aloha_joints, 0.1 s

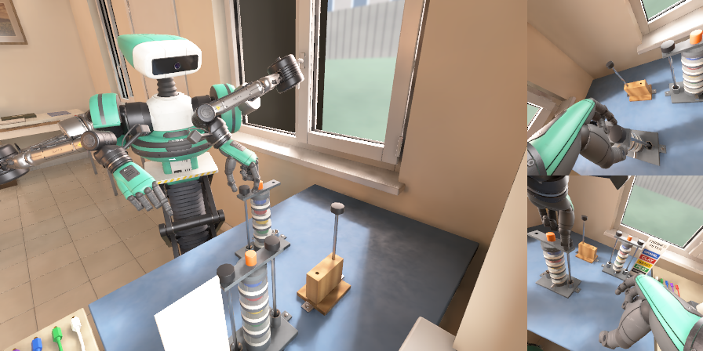R joints 69 65 -58 134 70 -64 54, 416 -87 234, -10 31 -94, 94 34 1, 49, tips 15 3 124, 15 90 125, 6 44 75, -10 40 66, -22 39 59. L joints -50 147 65 116 85 -98 132, 456 133 251, -1 -2 -100, -57 -82 2, 24, tips 15 -19 124, 15 -74 125, 6 -43 74, -10 -40 66, -21 -39 59. Torso joints 242. Base. Camera 1095 -56 583, -85 33 -41, 38 92 -5
[-0.880, 2.567, 1.139, 2.030, 1.480, -1.704, 2.301, 0.26, 0.015, -0.019, 0.124, 0.015, -0.074, 0.125, 0.006, -0.043, 0.074, -0.010, -0.040, 0.066, -0.021, -0.039, 0.059, 1.200, 1.141, -1.010, 2.343, 1.217, -1.109, 0.936, 0.51, 0.015, 0.003, 0.124, 0.015, 0.090, 0.125, 0.006, 0.044, 0.075, -0.010, 0.040, 0.066, -0.022, 0.039, 0.059, 0.242, 0.000, 0.000, 0.000]

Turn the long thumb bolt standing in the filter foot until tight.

[-0.881, 2.570, 1.137, 2.025, 1.481, -1.703, 2.304, 0.26, 0.016, -0.019, 0.124, 0.015, -0.074, 0.125, 0.006, -0.044, 0.074, -0.010, -0.040, 0.066, -0.021, -0.039, 0.060, 1.199, 1.141, -1.010, 2.342, 1.218, -1.108, 0.934, 0.51, 0.015, 0.003, 0.124, 0.015, 0.090, 0.125, 0.006, 0.044, 0.075, -0.010, 0.040, 0.065, -0.021, 0.039, 0.059, 0.242, 0.000, 0.000, 0.000]
